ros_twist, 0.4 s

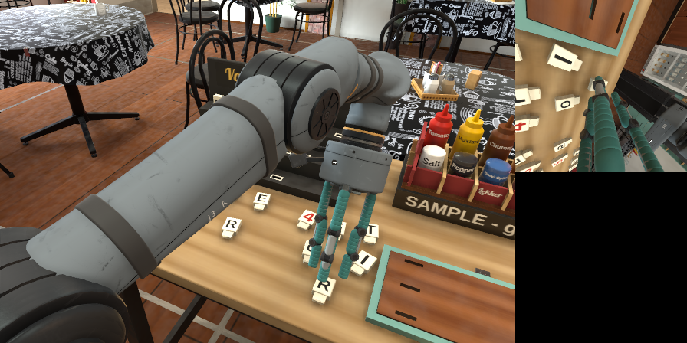R 552 -189 46, -50 0 -86, -43 -87 25, 44. Base. Camera 153 -252 511, 74 35 -58, 43 -90 1

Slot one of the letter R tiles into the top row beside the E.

twist: {linear: {x: -0.005, y: -0.002, z: -0.041}, angular: {x: 0.00, y: 0.00, z: -0.02}}
gripper: {position: 0.044}
cmd_vel: {linear: {x: 0.000, y: 0.000}, angular: {z: 0.000}}
